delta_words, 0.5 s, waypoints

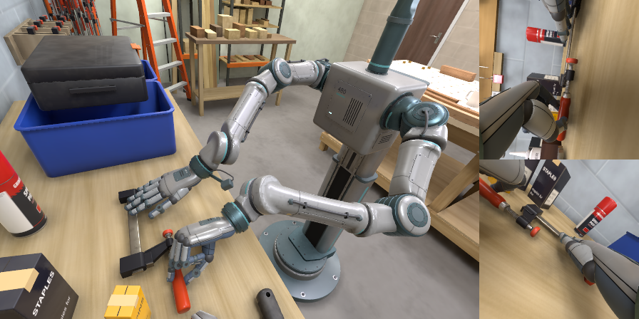R -138 491 385, -19 98 -9, -89 -22 -40, 27, tips 55 104 75, 27 141 91, 4 150 97, -18 142 92, -40 120 81. L -69 451 200, -23 68 -69, 95 32 0, 0, tips 16 -38 120, 16 -68 122, 7 -33 77, -8 -29 71, -17 -31 62. Camera 470, 6 61 79, 100 -9 0

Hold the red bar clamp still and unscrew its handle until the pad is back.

R right 1 down 4 away 1 tipaway 1 tipright 2 close 4t500500500i500500500m500493507r500500500l501500500 L left 3 up 1 near 3 tipaway 8 tipright 19t505466480i506539484m500501493r500501493l500500495
